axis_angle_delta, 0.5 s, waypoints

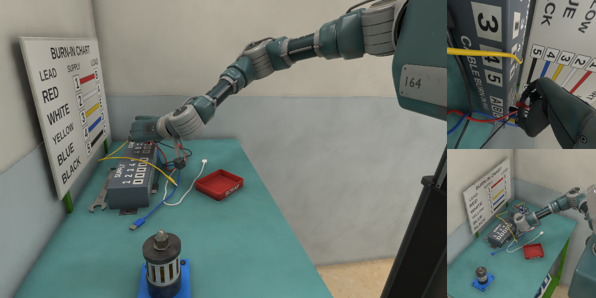R 619 -406 906, 11 -88 -47, 99 9 6, 1, tips 16 34 106, 19 56 108, 7 45 62, -10 44 55, -22 42 51. Base. Camera 516 368 1194, -17 -91 -39, -98 17 4

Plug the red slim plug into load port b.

position: -0.2 -0.1 -0.2; rotation: -0.12 -0.11 -0.99 11.6; gripper: 0.0; thumb: 0.2 0.9 -0.4; index: 0.1 -0.9 -0.5; middle: 0.0 0.0 0.0; ring: 0.0 0.0 0.0; little: 0.1 0.0 0.0
base: 0.0 0.0 0.0
